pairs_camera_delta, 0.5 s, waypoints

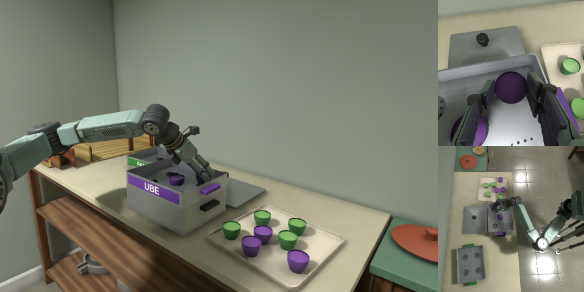R -56 83 958, 49 63 60, 63 22 -74, 52. Base. Camera 485, 2 -96 -27

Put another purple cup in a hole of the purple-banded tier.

position x=-1 y=+16 z=+4 grip=+13 | base forward=+0 left=+0 turn_left=+0.0
